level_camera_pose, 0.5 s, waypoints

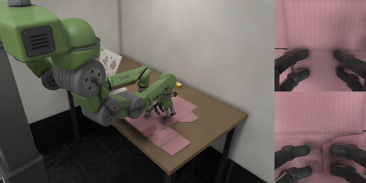R 155 741 1044, 0 98 18, 63 14 -76, 26, tips 18 -21 131, 18 21 131, -18 23 132, -18 -21 130. L 39 746 1086, 2 100 -1, 63 -2 -77, 39, tips 18 28 146, 18 -27 144, -18 -26 144, -18 37 145. Base. Camera 1541, 0 49 87, 100 0 0
R539685511500598518563514424026t500500500i500500500m500500500r500500500 L510686521502600499563498423039t500500500i500500500m500500500r500500500 B500500500

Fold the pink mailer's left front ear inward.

R547677503499598518563514424026m500498499 L508691521500600500563500422048t500503501i500495502m500494503r500496501
